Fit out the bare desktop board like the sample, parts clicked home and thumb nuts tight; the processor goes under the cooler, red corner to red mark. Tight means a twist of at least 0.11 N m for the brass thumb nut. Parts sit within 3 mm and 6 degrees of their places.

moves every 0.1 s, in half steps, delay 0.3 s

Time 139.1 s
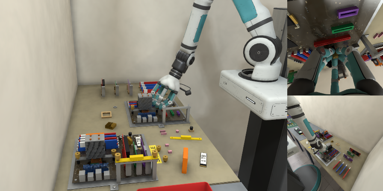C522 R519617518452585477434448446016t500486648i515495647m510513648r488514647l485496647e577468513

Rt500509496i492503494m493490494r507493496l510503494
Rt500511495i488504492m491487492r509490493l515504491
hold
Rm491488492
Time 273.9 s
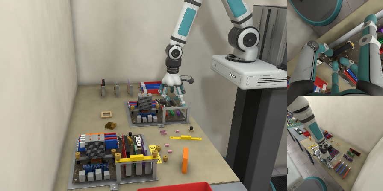C522 R538623545500600500402500482026t500479633i606466636m512517632r488517633l393465634e579467551

Rt500502500i504499496m500499501r501499500l499499499
Rt500505500m498496501r503496500
Rt500505500l499500499
Rt500505500m497496500r503496500
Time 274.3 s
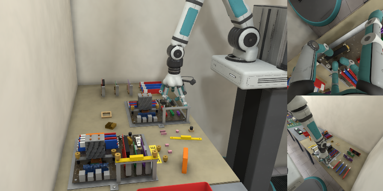C522 R538623544500600500402500482026t500479633i609465632m512517632r488517632l388464630e579467551

Rt500505500m496495499r503496500
Rt500505500r503496500
Rt500505500m497496500r503496500
Rt500505500m497496500r503496500
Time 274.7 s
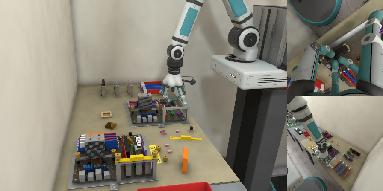C522 R539623544500600500402500482014t500486633i609465633m509512633r491513633l388464629e579467551

Rt500505500m497496500r503496500
Rt500505500m496495500r504495500
Rt500504500m495495501r505494501
R502504500t500506495i503499497m495495494r505495494l500500501
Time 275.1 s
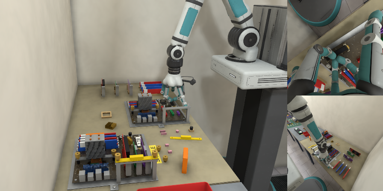C522 R539623544500600500402500482003t500492633i609465633m507508633r493508634l388464629e579467551

R500510500t500504497i496501503m496497496r504497495l505502504
R500512502i497501503r504497496l506502505
R502510502r504497497l506502505
R502510502l504501503
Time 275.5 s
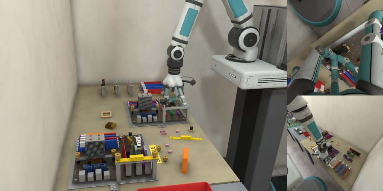C522 R538624544500600500402500482000t500495633i607465634m506505634r494506634l388464630e578468550

R500510502i502499498l504501503
R502512502l504501503
R502516502t500503498i502499498m496499498r504498498
Rt500502499m496499499l503501502
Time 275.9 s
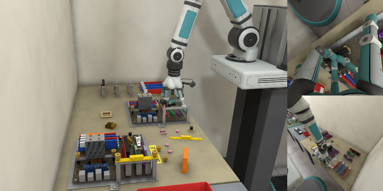C522 R538626544499600500402500482000t500495633i604466637m506505633r494505633l395466635e576469550

Rt500511492i504499497m491493493r509492493l501500501
R504514502t500518483i503499498m487486485r513486485l502501502
Rt500523477i500500499m484482479r516482479l505502503
Ri497501502l506502504
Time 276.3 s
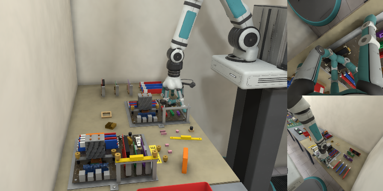C522 R538627544499600500402499482000t500495632i603467638m506504632r494504632l398467638e575469550

Ri495502503l507502504
Ri494502504l507502504
Ri493502504l506502503
Ri493502504l505501502
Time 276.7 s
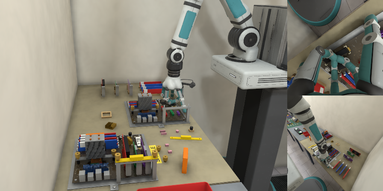C522 R538627544499600500402499482000t500496631i602467638m506504632r494504632l404469641e575469550

Ri494502503
Ri494502503
Ri494502503
Ri494502503
